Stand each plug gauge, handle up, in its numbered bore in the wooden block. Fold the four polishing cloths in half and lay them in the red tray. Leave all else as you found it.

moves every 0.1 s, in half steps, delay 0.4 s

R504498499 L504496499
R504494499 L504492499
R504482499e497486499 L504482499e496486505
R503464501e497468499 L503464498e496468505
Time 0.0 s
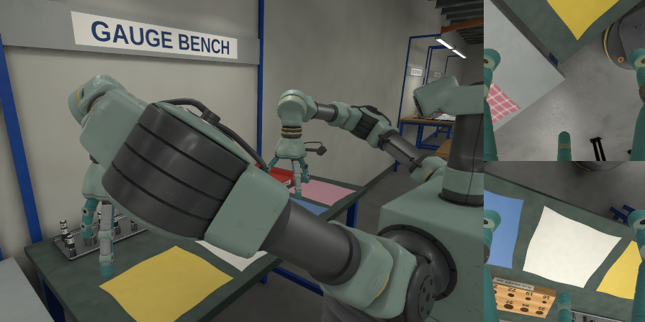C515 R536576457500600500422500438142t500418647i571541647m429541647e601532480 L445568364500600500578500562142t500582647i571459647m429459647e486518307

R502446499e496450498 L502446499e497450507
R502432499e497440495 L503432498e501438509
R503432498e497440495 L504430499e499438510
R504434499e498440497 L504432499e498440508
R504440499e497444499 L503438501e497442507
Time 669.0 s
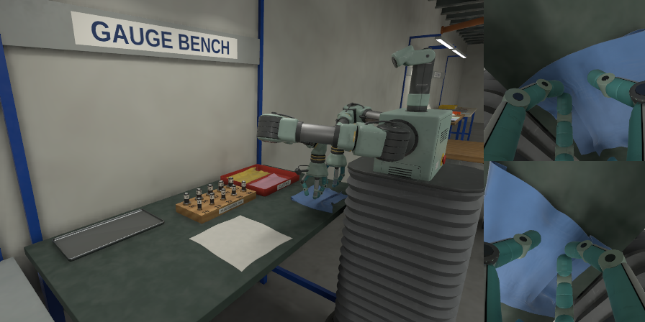C515 R609615571499600501574501433022t500462647i508505646m491505646e647538626 L577616535500600501426499567022t500538647i508495646m492496646e526538491

hold
hold
Lt500507500
hold
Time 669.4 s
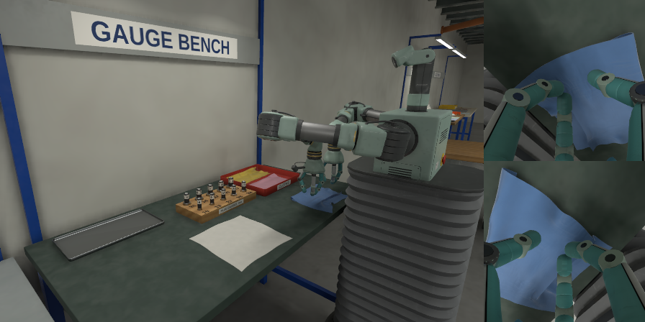C515 R608613572501600499574498433022t500462647i508505646m491505646e648536627 L575613536501600499426501567022t500538647i508495646m492496646e525536490

Lt500506500
hold
hold
hold
hold
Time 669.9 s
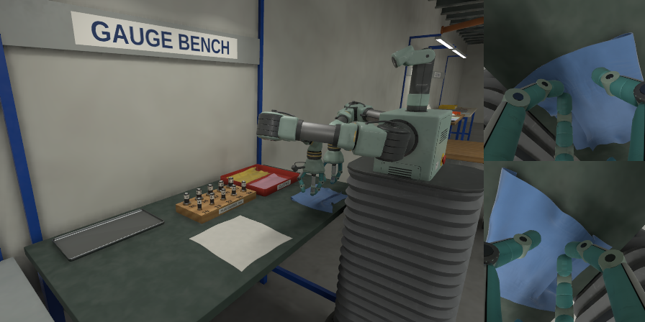C515 R608613573501600499574498433022t500462647i508505646m491505646e648536627 L575613536501600500426501567025t500543647i508495646m492496646e525536490

hold
hold
Rt500493500
hold
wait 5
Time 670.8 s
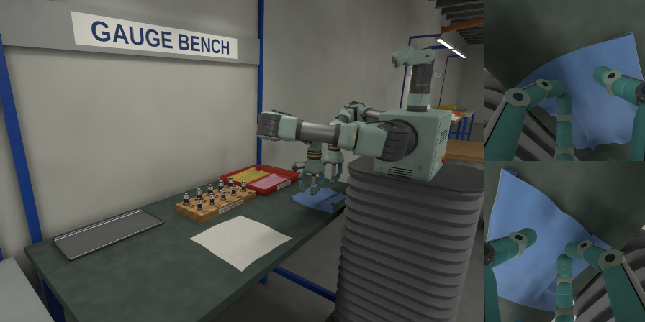C515 R608613572501600499574498433026t500456647i508505646m491505646e648536627 L575613536501600500426501567026t500545647i508495646m492496646e525536490

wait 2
R502506499 L502504499
R503514498 L502514499
R505526497 L501526497
R507534496500502500500 L501534497500502500500e503520508
R507538496e494524499 L501538497
R508540497501502502500 L501538497
R506532498501502502500 L502532499500502500500
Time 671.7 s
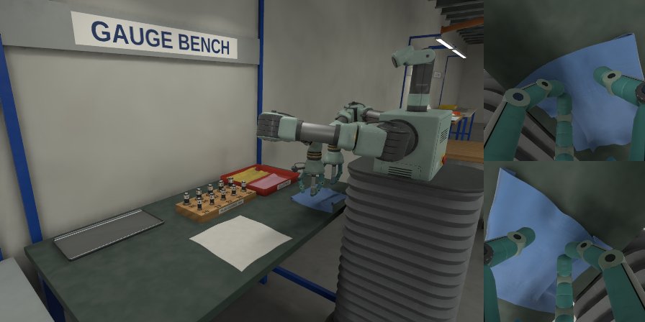C515 R608615572501600499574498433027t500455647i508505646m491505646e648537627 L575615536501600500426501567026t500545647i508495646m492496646e525536490

R505526497 L502526499
R503518498 L502516499
R503512498 L503512498
R502510499 L503510498
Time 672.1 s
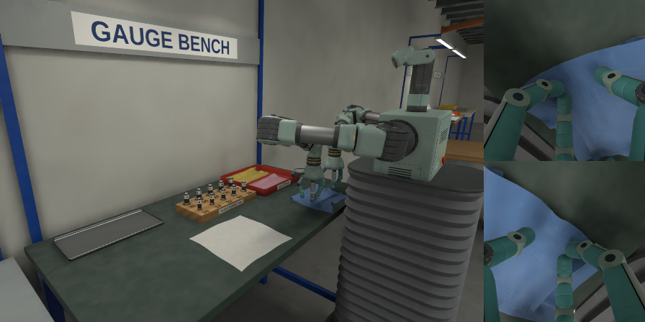C515 R609621572501600499573498432027t500455647i508505646m491505646e647541627 L575621536502600499427502568026t500545647i508495646m492496646e525539491

R502508499 L502510499
R502508499 L502508499
R502508499 L502506499
L502504499
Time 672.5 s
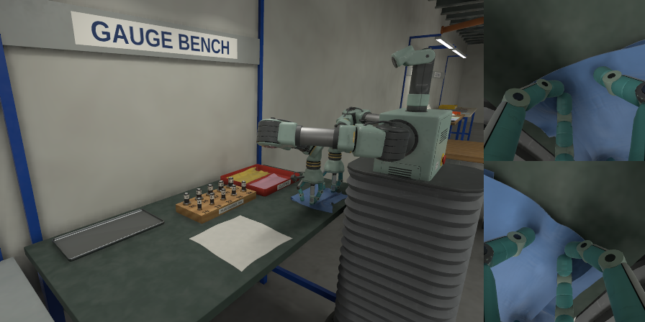C515 R609624572501600499573499432027t500455647i508505646m491505646e647544627 L575624536502600499427502568026t500545647i508495646m492496646e525542492

hold
hold
Lt500487500
hold
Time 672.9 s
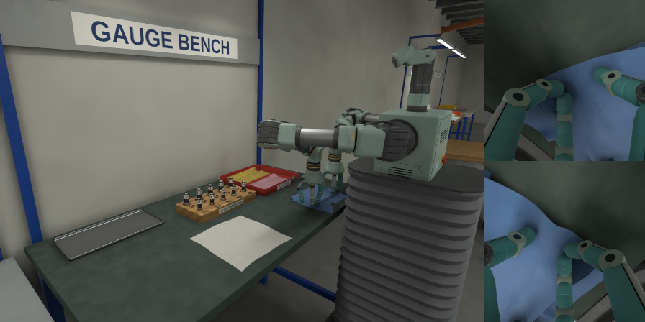C515 R609625572501600499573499432027t500455647i508505646m491505646e647545627 L575625536501600499427501568026t500544646i508495646m492496646e526543492

hold
hold
hold
hold
hold
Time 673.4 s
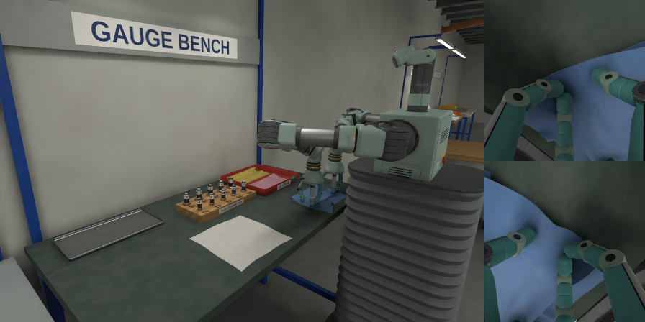C515 R609625572501600499573499432027t500455647i508505646m491505646e647545627 L575625536501600500427501568025t500542647i508495646m492496646e526543492

hold
hold
Rt500513500
hold
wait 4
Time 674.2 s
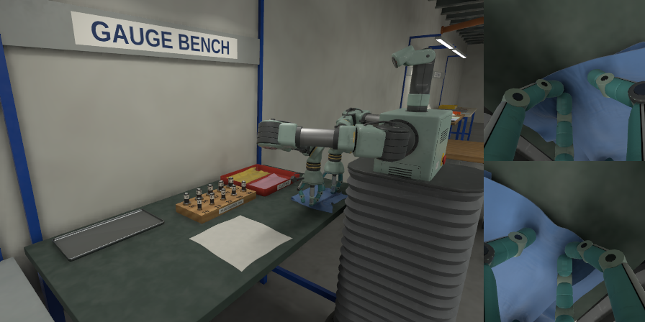C515 R609625572500600499573499432025t500458647i508505646m491505646e647545627 L574625537500600500427500568022t500538647i509495646m492496646e526543492

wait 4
L506504494497500499500
hold
hold
hold
Lt500488499
Lt500486500
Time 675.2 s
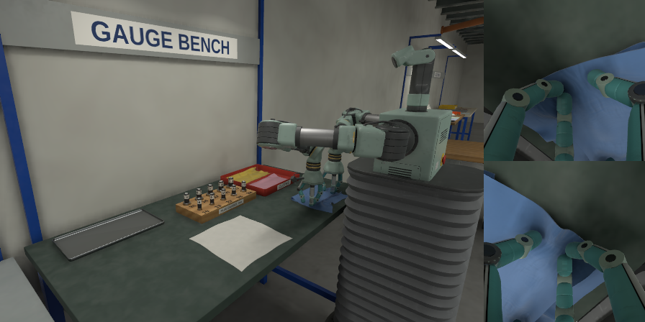C515 R608625572500600500573500432022t500463647i508506646m491505646e647545627 L574625537500600500427500568022t500538647i508495646m492496646e526543492

hold
L504504492t500487498
Lt500488498
hold
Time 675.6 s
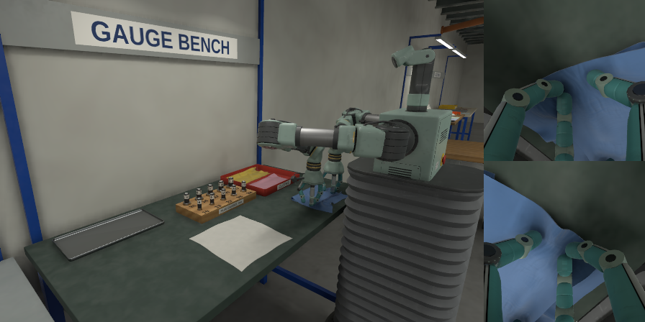C515 R608625572500600500573500432022t500463647i508506646m491505646e647545627 L574625537500600501427499568020t500535648i509495646m492496646e526543492

hold
hold
hold
hold
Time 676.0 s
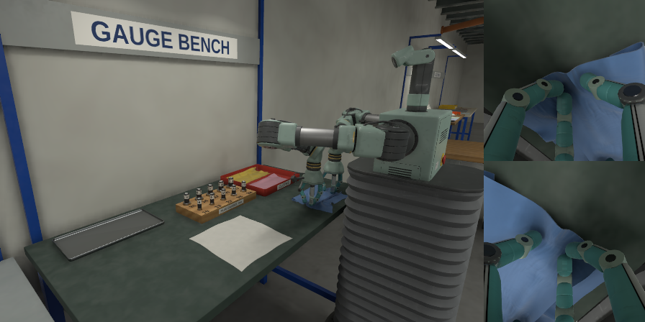C515 R608625572500600500573500432022t500463647i508506646m491505646e647545627 L574625537500600501427499568016t500529648i509495646m492496646e526543492

Rt500514500
hold
Rt500515499
Rt500513498
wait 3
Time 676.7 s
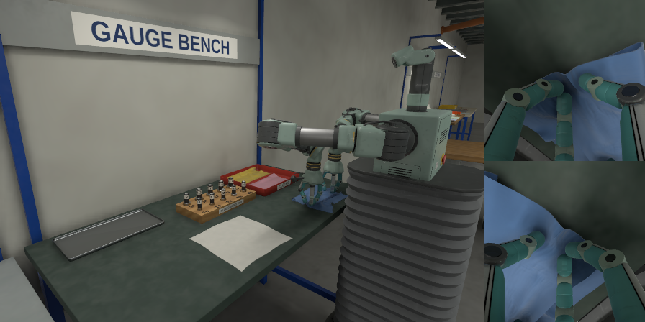C515 R608625573499600500573501432020t500466649i508505647m491505646e647544627 L574625537500600501427499568015t500527648i509495646m492496646e526543492

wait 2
Lt500488499
hold
Lt500487498
Lt500488497
Lt500490498
hold
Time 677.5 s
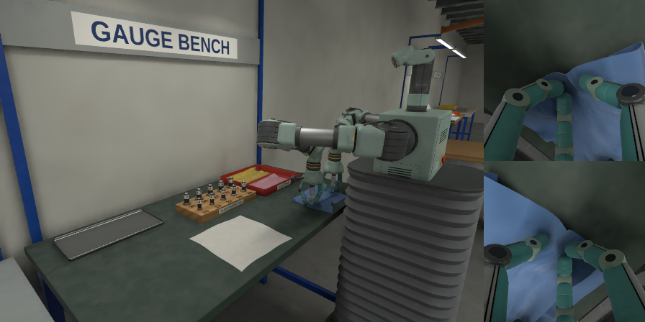C515 R608625573499600500573501432016t500472649i508505647m491505646e647544627 L574625537500600501427499568015t500527648i509495646m492496646e526543492

hold
hold
hold
Rt500513499
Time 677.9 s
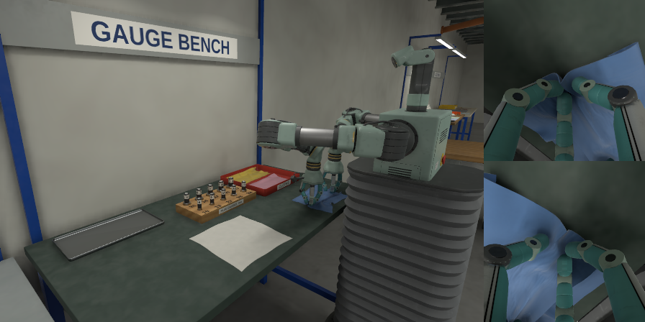C515 R608625573499600500573501432016t500472648i508505647m491505646e647544627 L574625537500600501427499568009t500518648i509495646m492496646e526543492

hold
Rt500514498
Rt500514497
Rm500499500
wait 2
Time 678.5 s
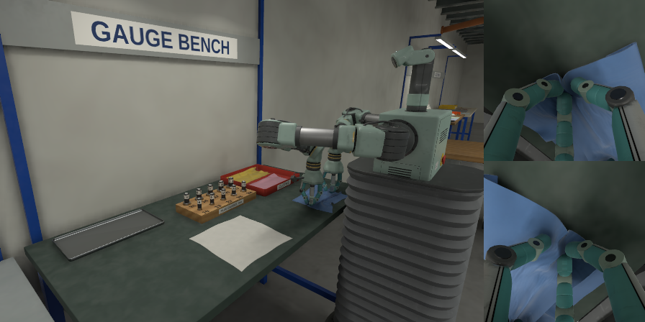C515 R608625573499600500573501432014t500475650i508505647m491505646e647544627 L574625537500600501427499568008t500517648i509495646m492496646e526543492

hold
hold
hold
Lt500485495
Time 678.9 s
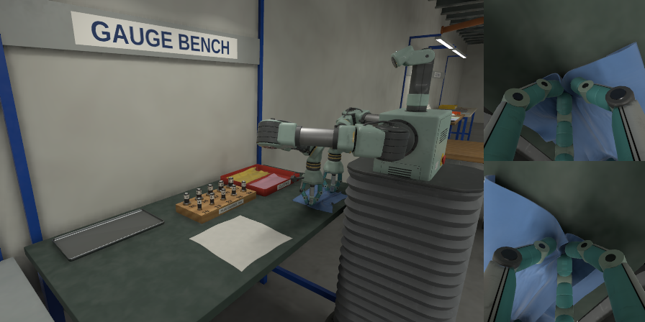C515 R608625573499600500573501432010t500481649i508505647m491505646e647544627 L574625537500600501427499568008t500517648i509495646m492496646e526543492

hold
L506506494499500498500
hold
L506504494
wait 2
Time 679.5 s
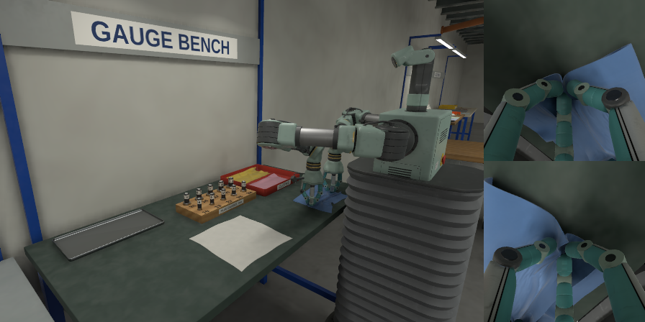C515 R608625573499600500573501432009t500482649i508505647m491505646e647544627 L574625537500600500427500568004t500511647i508495646m492494646e526543492

hold
hold
Rt500516495
hold
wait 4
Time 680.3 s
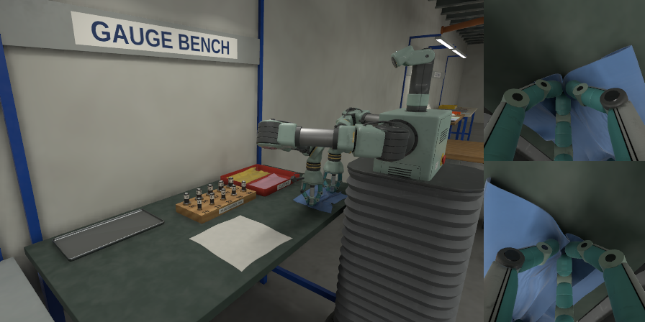C515 R608625572500600500573500432005t500488647i508505646m491505646e647544627 L574625537500600501427500568005t500510647i509494647m492494646e526543492

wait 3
R507500496 L506500494
R507496496 L504496495
R507488496 L504488495
R503482498 L502482496
R502476499 L502476499t500494497
R500474500 L502474499
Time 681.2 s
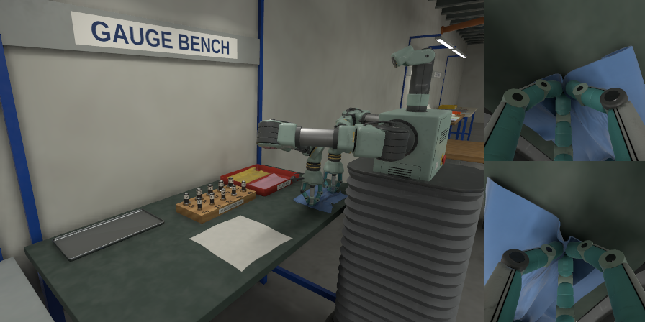C515 R608625572500600499573500432004t500490647i508505647m492506647e647545627 L574625537500600501427500568004t500510647i508494647m492494646e526543492

R500472500 L500474500
R500470500 L500472500
R500464500 L500464500
R500456500 L500456500
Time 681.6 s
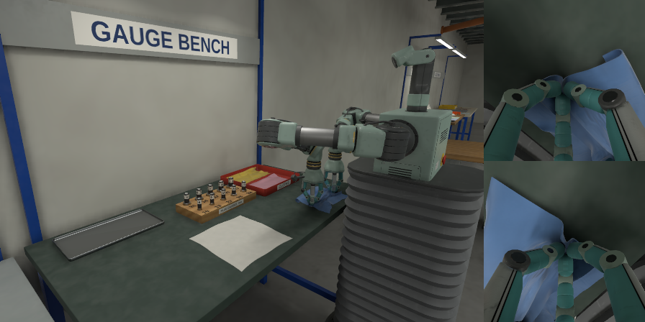C515 R609623572501600499573499432004t500492647i508507647m491507647e647543627 L575623536501600500427500568004t500508646i509493647m492493647e526542492

R498448501 L502448499
R500442500503498501500 L502444499
R498440501 L502440499501498502500
R500440500 L500440500
